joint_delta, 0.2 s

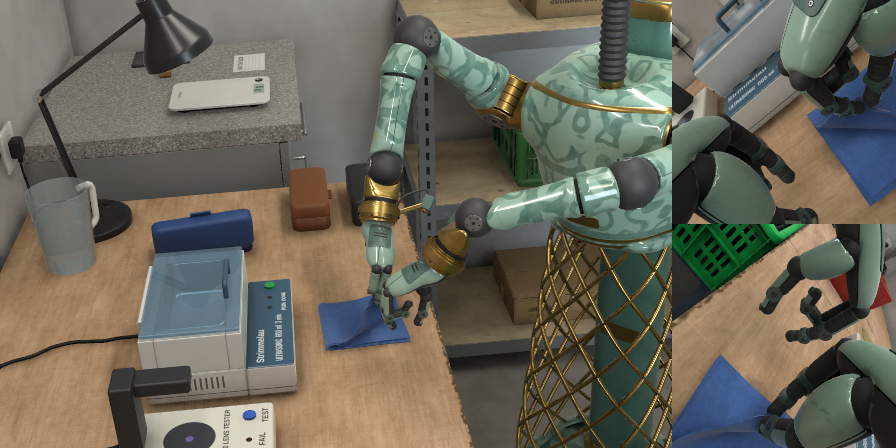R joints 138 15 4 109 -66 9 15, 455 -175 58, 11 -13 -99, 79 62 0, 0, tips 13 33 103, 14 46 104, 6 37 55. L joints 98 -2 69 60 97 39 -152, 488 -93 62, -6 -8 -99, -78 62 0, 15, tips 12 -20 104, 13 -58 105, 5 -37 63. Torso joints 570. Camera 1432 664 867, -65 -60 -47, -66 75 -6

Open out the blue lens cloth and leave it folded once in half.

R501629561476457383522501t500503499i500498499m500500501 L509458471505465497565501t500500500i500499500m500500500
